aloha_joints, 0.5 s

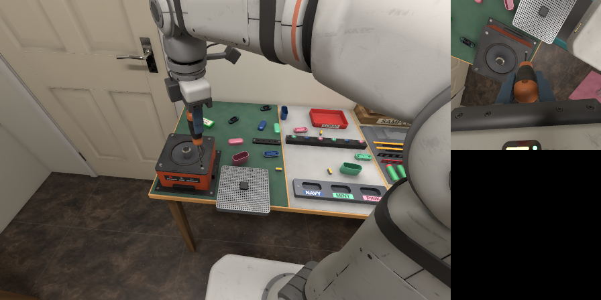R joints -44 -1 101 0 80 -79, 348 279 274, 0 0 -100, -84 -54 0, 31. Torso joints 352. Base. Head 8 48. Camera 2 161 579, 66 9 -74, 14 -99 0
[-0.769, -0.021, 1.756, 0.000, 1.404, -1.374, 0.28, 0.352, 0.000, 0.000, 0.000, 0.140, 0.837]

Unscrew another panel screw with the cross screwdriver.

[-0.767, -0.019, 1.754, 0.002, 1.407, -0.210, 0.20, 0.352, 0.000, 0.000, 0.000, 0.140, 0.838]
